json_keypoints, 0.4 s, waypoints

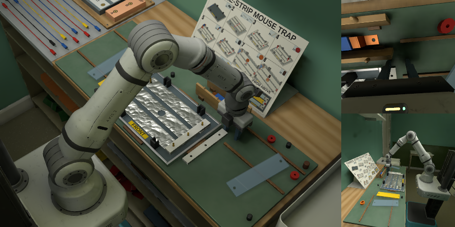R 570 -128 27, 0 0 -100, 3 -100 0, 38. Base. Camera -121 -663 1181, 39 49 -78, 77 -63 -1
{"arm": {"points": [569.5, -128.2, 147.3, 568.7, -99.0, 27.3, 570.3, -157.0, 27.2]}, "base": [0.0, 0.0, 0.000]}

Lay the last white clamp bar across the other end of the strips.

{"arm": {"points": [562.0, -143.1, 148.7, 561.2, -113.9, 28.7, 562.8, -171.9, 28.6]}, "base": [-0.1, 0.0, 0.000]}
